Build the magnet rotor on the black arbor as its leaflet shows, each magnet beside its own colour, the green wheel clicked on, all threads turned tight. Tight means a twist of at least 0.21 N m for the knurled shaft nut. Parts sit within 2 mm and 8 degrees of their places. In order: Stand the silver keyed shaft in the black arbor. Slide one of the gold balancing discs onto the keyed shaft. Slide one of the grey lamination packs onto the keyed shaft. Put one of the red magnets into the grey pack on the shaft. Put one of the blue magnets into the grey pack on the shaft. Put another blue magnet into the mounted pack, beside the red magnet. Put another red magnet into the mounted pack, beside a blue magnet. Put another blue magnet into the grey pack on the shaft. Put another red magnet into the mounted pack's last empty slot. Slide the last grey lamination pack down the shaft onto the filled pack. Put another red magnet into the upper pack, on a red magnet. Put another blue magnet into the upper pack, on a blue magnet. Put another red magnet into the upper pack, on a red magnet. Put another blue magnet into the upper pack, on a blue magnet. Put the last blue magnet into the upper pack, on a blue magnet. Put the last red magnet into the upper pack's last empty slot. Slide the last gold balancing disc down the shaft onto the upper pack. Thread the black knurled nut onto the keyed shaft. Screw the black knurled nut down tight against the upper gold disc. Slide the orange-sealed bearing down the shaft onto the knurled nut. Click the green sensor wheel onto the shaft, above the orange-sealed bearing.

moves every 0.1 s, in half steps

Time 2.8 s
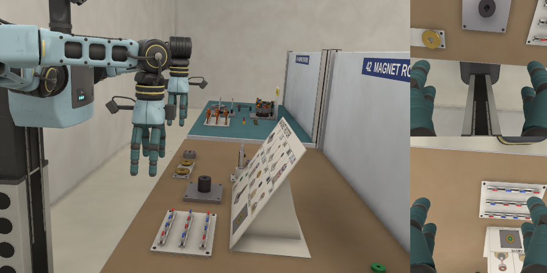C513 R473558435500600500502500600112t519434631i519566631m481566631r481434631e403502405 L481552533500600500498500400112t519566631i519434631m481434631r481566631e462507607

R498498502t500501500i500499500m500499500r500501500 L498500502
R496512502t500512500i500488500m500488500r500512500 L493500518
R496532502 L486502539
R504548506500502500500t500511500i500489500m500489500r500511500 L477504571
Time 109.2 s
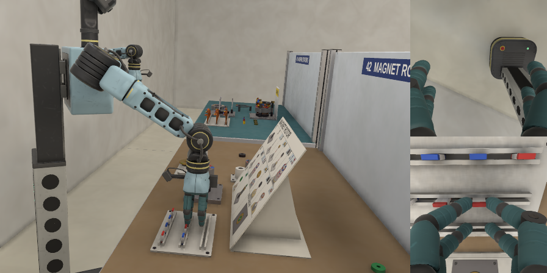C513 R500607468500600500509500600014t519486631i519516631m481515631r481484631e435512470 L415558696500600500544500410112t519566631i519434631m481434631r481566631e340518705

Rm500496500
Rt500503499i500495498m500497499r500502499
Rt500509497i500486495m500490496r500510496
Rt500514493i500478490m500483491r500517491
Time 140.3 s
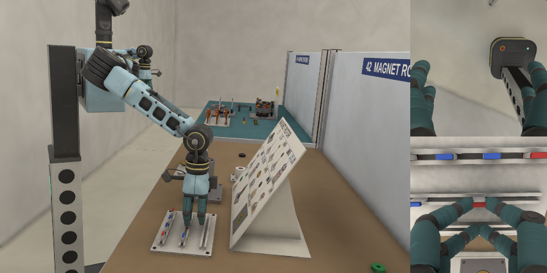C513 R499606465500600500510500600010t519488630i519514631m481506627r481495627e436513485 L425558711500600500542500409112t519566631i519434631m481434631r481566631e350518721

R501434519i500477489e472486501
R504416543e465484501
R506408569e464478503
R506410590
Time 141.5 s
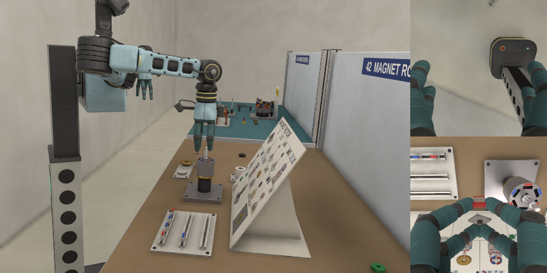C513 R504566509500600499509501600010t519488630i519514631m481506627r481495627e430505486 L425558711500600500542500409112t519566631i519434631m481434631r481566631e350518721

R509464617
R508488607
R505518583
R504550552
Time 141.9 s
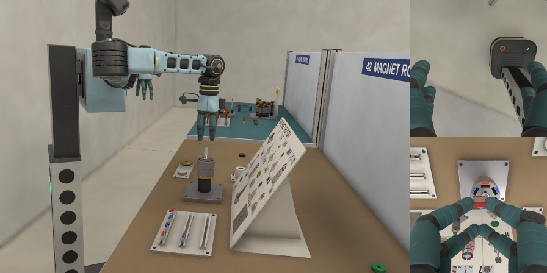C513 R505565526500600499509501600010t519488630i519514631m481506627r481495627e439508485 L425558711500600500542500409112t519566631i519434631m481434631r481566631e350518721

R500568525
R498572508
R497556501501500498500
hold
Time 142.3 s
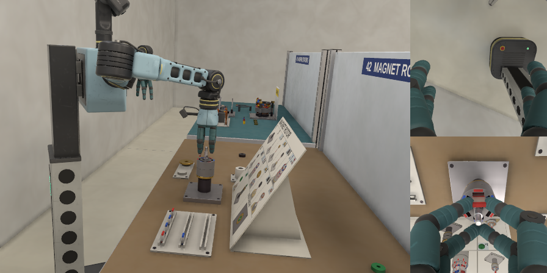C513 R505576528500600500509500600010t519488630i519514631m481506627r481495627e443508486 L425558711500600500542500409112t519566631i519434631m481434631r481566631e350518721

hold
hold
hold
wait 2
R498500499500502500500
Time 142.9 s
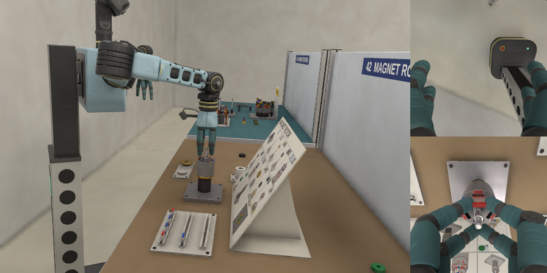C513 R505577528500600500509500600010t519488630i519514631m481506627r481495627e443508486 L425558711500600500542500409112t519566631i519434631m481434631r481566631e350518721

R498502499
R496504498
R498506499
R497506501
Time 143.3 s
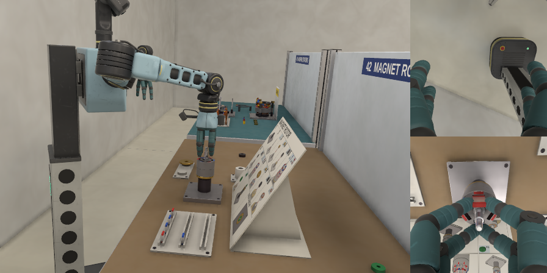C513 R505578527500600500510500600010t519488630i519514631m481506627r481495627e443508486 L425558711500600500542500409112t519566631i519434631m481434631r481566631e350518721

R497506501
R497506501
R498506499
R498506499
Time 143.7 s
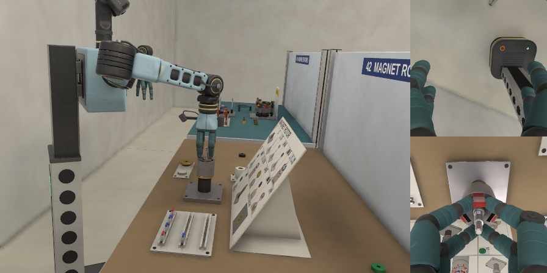C513 R505579527500600500510500600010t519488630i519514631m481506627r481495627e443508486 L425558711500600500542500409112t519566631i519434631m481434631r481566631e350518721

R498508499
hold
R498504499
hold
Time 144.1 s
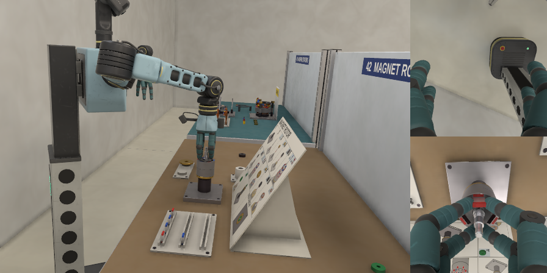C513 R505580527500600500510500600010t519488630i519514631m481506627r481495627e443508486 L425558711500600500542500409112t519566631i519434631m481434631r481566631e350518721

hold
hold
Rt500507498i500488495m500494497r500506497
Rt500499500i500499500m500499500r500499500
Rt500498500i500502500m500502500r500498500
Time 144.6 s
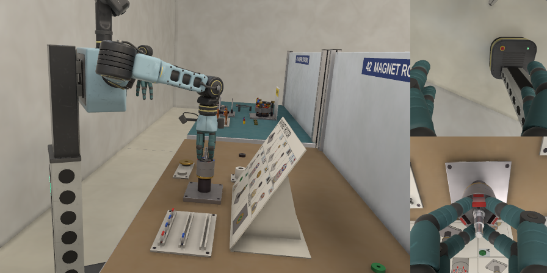C513 R505580527500600500510500600013t519486631i519515631m481507628r481494628e443508486 L425558711500600500542500409112t519566631i519434631m481434631r481566631e350518721

Rt500496500i500504500m500504500r500496500
Rt500495500i500506500m500507501r500492501
Rt500495500m500508502r500490502
Rt500497500i500502500m500508503r500491503
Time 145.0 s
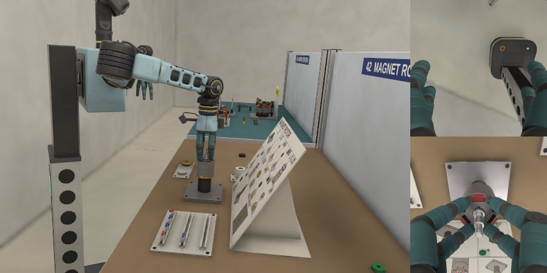C513 R505580527500600500510500600023t519481631i519520631m481514629r481486629e443508486 L425558711500600500542500409112t519566631i519434631m481434631r481566631e350518721

Rm500506502r500493502
R497486501m500505501
R497460501m500503501
R497436496
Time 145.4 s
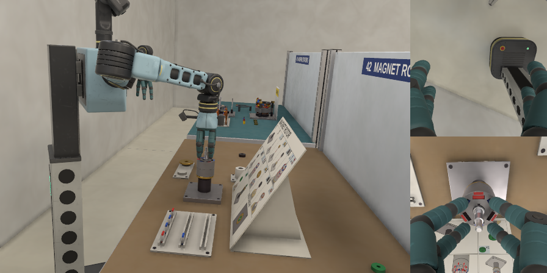C513 R505577527500600500510500600024t519480631i519520631m481519631r481481631e443508486 L425558711500600500542500409112t519566631i519434631m481434631r481566631e350518721

R498422492e483502498
R495432472e472500496
R493454442e461498497
R491484411
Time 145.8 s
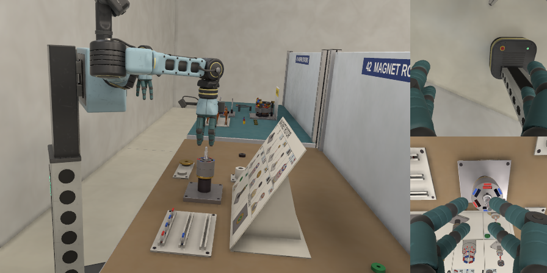C513 R505566522500600500510500600024t519480631i519520631m481520631r481481631e438507485 L425558711500600500542500409112t519566631i519434631m481434631r481566631e350518721

R489512387
R488530375
R487540372
R487546372
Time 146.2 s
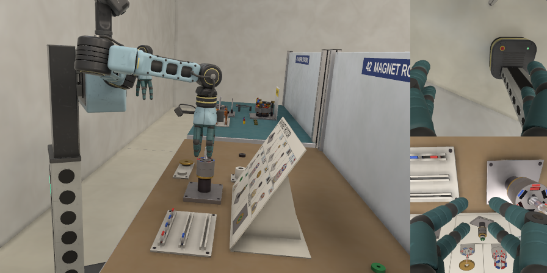C513 R503571501500600501510499600024t519480631i519520631m481520631r481481631e430506486 L425558711500600500542500409112t519566631i519434631m481434631r481566631e350518721

R486548374
R486552374
R485552373e495516497
R487552372
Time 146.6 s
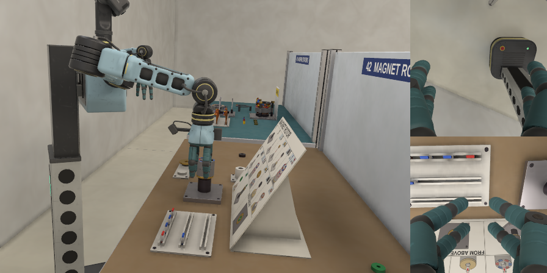C513 R501580480500600501510499600024t519480631i519520631m481520631r481481631e427506486 L425558711500600500542500409112t519566631i519434631m481434631r481566631e350518721

R487552372498498499500
R486552374
R488552375
R489556382
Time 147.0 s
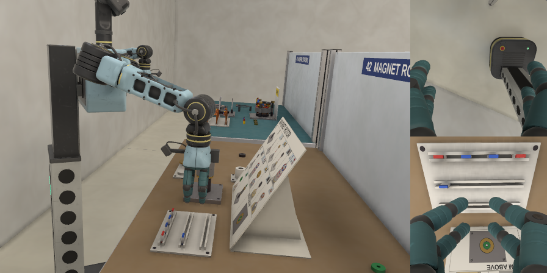C513 R499589459500600502509498600024t519480631i519520631m481520631r481481631e430510485 L425558711500600500542500409112t519566631i519434631m481434631r481566631e350518721

R489564394
R492568418
R494566451
R498552478
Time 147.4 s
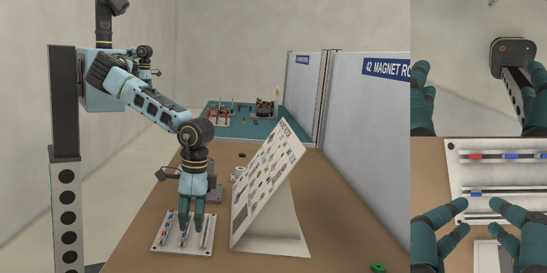C513 R498600446500600502509498600024t519480631i519520631m481520631r481481631e438516484 L425558711500600500542500409112t519566631i519434631m481434631r481566631e350518721

R501530494496500500500
hold
hold
hold
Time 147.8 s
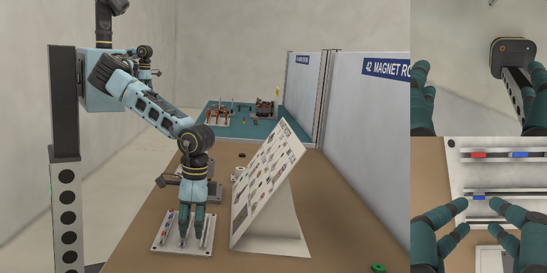C513 R498603446500600500509500600024t519480631i519520631m481520631r481481631e440517485 L425558711500600500542500409112t519566631i519434631m481434631r481566631e350518721

R497502501
R496504503
R496508503
R497510501
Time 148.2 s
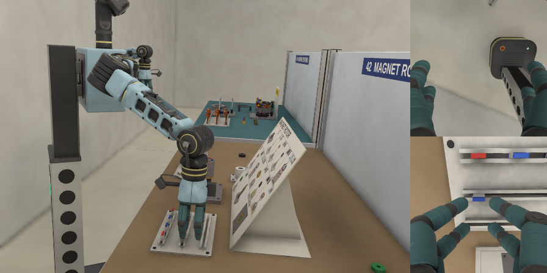C513 R498604446500600500509500600024t519480631i519520631m481520631r481481631e440517485 L425558711500600500542500409112t519566631i519434631m481434631r481566631e350518721

R497516501
R500518500
R500514500
R499508502
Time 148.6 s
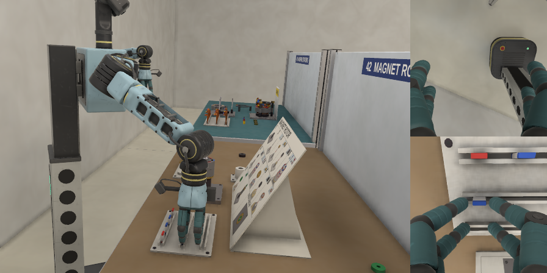C513 R498607446500600500509500600024t519480631i519520631m481520631r481481631e441518485 L425558711500600500542500409112t519566631i519434631m481434631r481566631e350518721

hold
hold
hold
Rt500504500i500495500m500495500r500504500
hold
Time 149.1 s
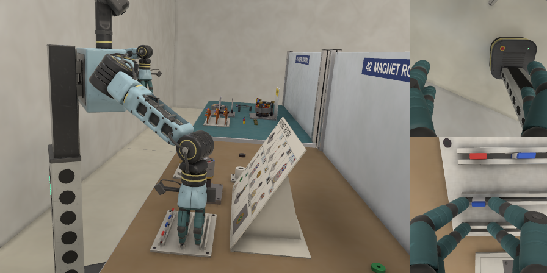C513 R498607446500600500509500600020t519482631i519518631m481518631r481482631e441518485 L425558711500600500542500409112t519566631i519434631m481434631r481566631e350518721

Rt500504500i500495500m500495500
Rt500504500i500495500m500495500r500504500
Rt500504500i500495500m500495500r500504500
Rt500499500i500499500
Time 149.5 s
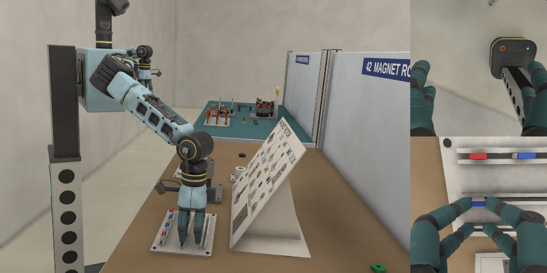C513 R498607446500600500509500600013t519485631i519515632m481512631r481487631e441518485 L425558711500600500542500409112t519566631i519434631m481434631r481566631e350518721

Rt500503499i500494498m500496498r500503499
Rt500508497i500486494m500489495r500510496
Rt500514494i500479490m500482491r500517492
Rt500515493i500478489m500482491r500517491
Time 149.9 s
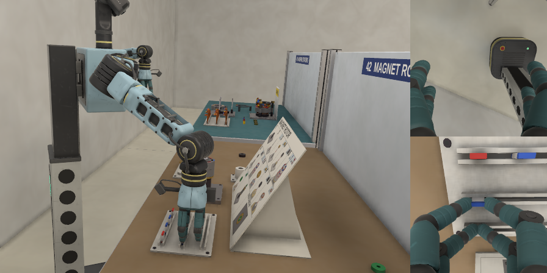C513 R498607446500600500509500600010t519486630i519513631m481505628r481493628e441518485 L425558711500600500542500409112t519566631i519434631m481434631r481566631e350518721

R499494502500502500500t500515493i500477489r500514492
R498472504500506500500r500514493
R499446511500512500500
R502426538500522500500
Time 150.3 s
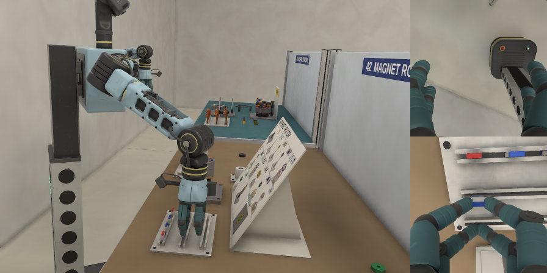C513 R498602447500600500513500599010t519487630i519513631m481504628r481493628e439517485 L425558711500600500542500409112t519566631i519434631m481434631r481566631e350518721

R504418568500530500500
R508420595500536500500
R510424612500540500500
R509430621500540500500
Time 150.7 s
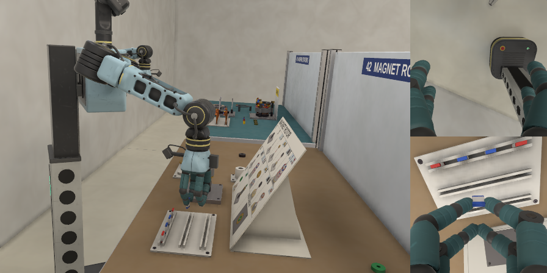C513 R499589462500600499533501594010t519487630i519513631m481504628r481493628e431509485 L425558711500600500542500409112t519566631i519434631m481434631r481566631e350518721

R509434626503540499500e469474506
R509436626503540499500e477480505
R509436626503540499500e486486504
R509434626502540501500
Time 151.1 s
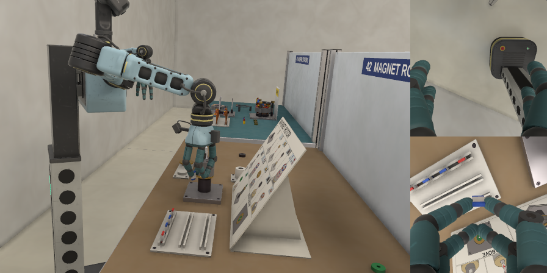C513 R501578483501600499554501584010t519487630i519513631m481504628r481493628e427505486 L425558711500600500542500409112t519566631i519434631m481434631r481566631e351518721

R511436627504542502500
R511438627504542502500
R510440628502540501500
R511448631503540499500
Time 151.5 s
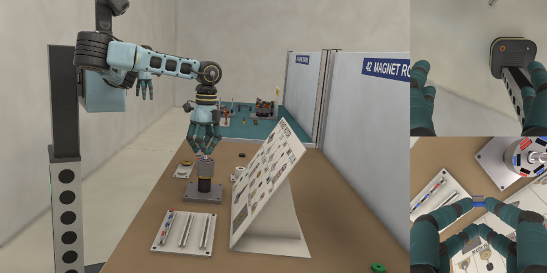C513 R503567504500600499572501569010t519487630i519513631m481504628r481493628e429503486 L425558711500600500542500409112t519566631i519434631m481434631r481566631e350518721

R509456630503540499500
R508476623503540499500
R508498607502540501500
R506532576502534501500
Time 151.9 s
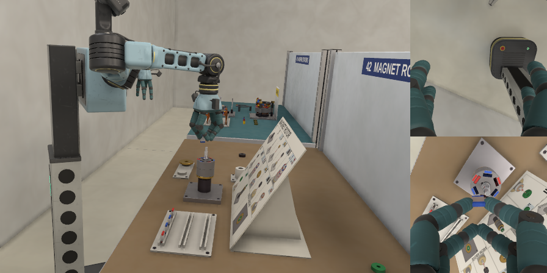C513 R505564524500600499586501550010t519487630i519513631m481504628r481493628e438504486 L425558711500600500542500409112t519566631i519434631m481434631r481566631e350518721

R503562545502528501500
R498574520503516499500t500513495i500476488e520510502
R496568507e512512499
R497544501e505510498
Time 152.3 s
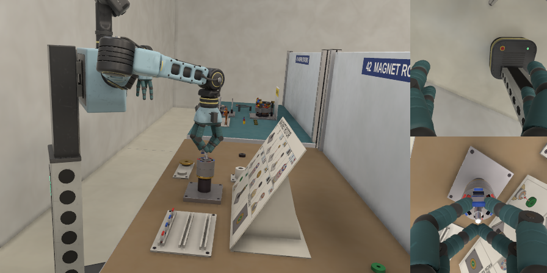C513 R505576528500600499591501542010t519487630i519513631m481504628r481493628e443506486 L425558711500600500542500409112t519566631i519434631m481434631r481566631e350518721

R497522501e501504498
Re500498500
hold
hold
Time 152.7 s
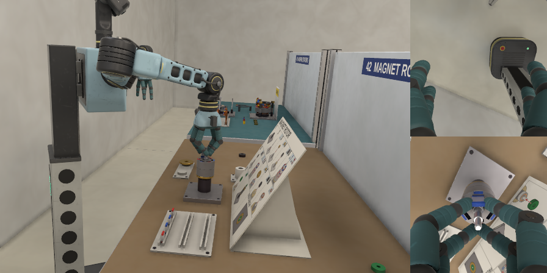C513 R505577528500600500591500542010t519487630i519513631m481504628r481493628e443506486 L425558711500600500542500409112t519566631i519434631m481434631r481566631e350518721

hold
R498498499
R500498500500502500500
hold
R500502500
R498504499
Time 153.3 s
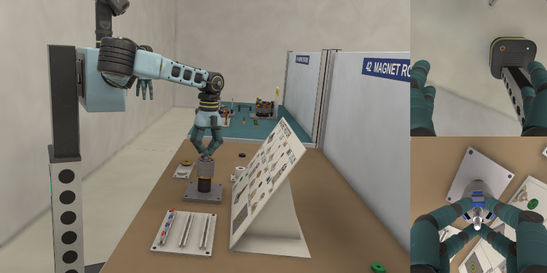C513 R506577528500600500591500541010t519487630i519513631m481504628r481493628e444506486 L425558711500600500542500409112t519566631i519434631m481434631r481566631e350518721

R498506499
R498506499
R498508499
R498508499
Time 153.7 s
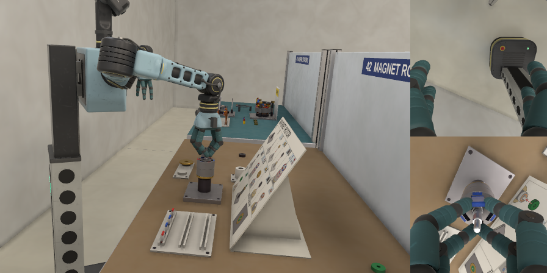C513 R506578528500600500591500541010t519487630i519513631m481504628r481493628e444506486 L425558711500600500542500409112t519566631i519434631m481434631r481566631e350518721

R498508499
R498506499
R497506501
R497506501
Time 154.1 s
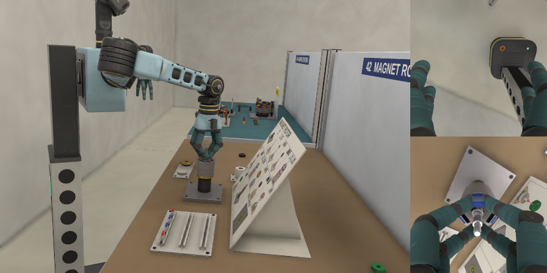C513 R506580528500600500591500541010t519487630i519513631m481504628r481493628e444506486 L425558711500600500542500409112t519566631i519434631m481434631r481566631e350518721

hold
hold
hold
Rt500510496i500482491m500490494r500511494
Rt500504499i500494498m500496499r500504499
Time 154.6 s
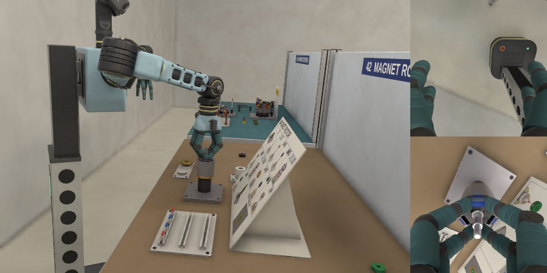C513 R506580528500600500591500541010t519486630i519513631m481504628r481493628e444506486 L425558711500600500542500409112t519566631i519434631m481434631r481566631e350518721

Rt500499500i500501500m500501500r500499500
Rt500497500i500503500m500503500r500497500
Rt500495500i500505500m500505500r500495500
Rt500494500i500506499m500510501r500492501
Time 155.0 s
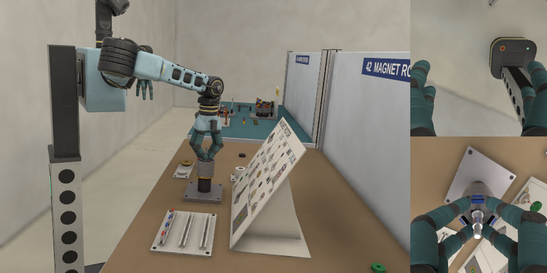C513 R506580528500600500591500541019t519482631i519517631m481508628r481489629e444506486 L425558711500600500542500409112t519566631i519434631m481434631r481566631e350518721

Rt500496500i500504500m500511502r500491502
Rt500499500m500509502r500493502
R498494499m500506501r500495501
R498474499r500497501
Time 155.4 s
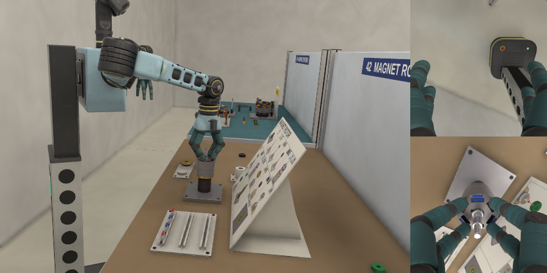C513 R506580528500600500591500541024t519480631i519520631m481518630r481481630e444506486 L425558711500600500542500409112t519566631i519434631m481434631r481566631e350518721

R498450499500498500500m500502501
R497430496500492500500
R493424487500482500500
R485438465500468500500
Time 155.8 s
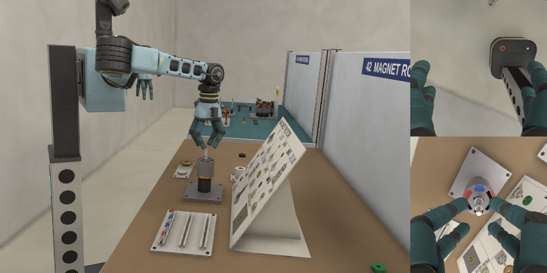C513 R505569527500600500588500547024t519480631i519520631m481520631r481480631e442505486 L425558711500600500542500409112t519566631i519434631m481434631r481566631e350518721

R475464437500456500500
R466496411500450500500
R462522395500448500500e423490504
R459546391499448502500e434496505
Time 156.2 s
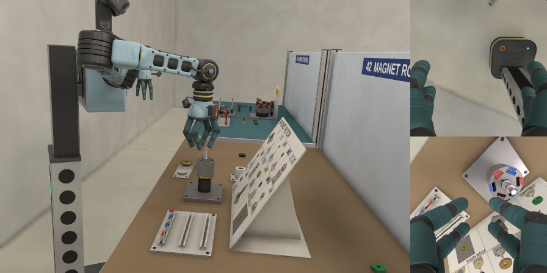C513 R500569512501600500572499570024t519480631i519520631m481520631r481480631e430502486 L425558711500600500542500409112t519566631i519434631m481434631r481566631e350518721

R460562394499448502500e441502504
R461574399499448502500
R464580403498448499500
R465584406498448499500
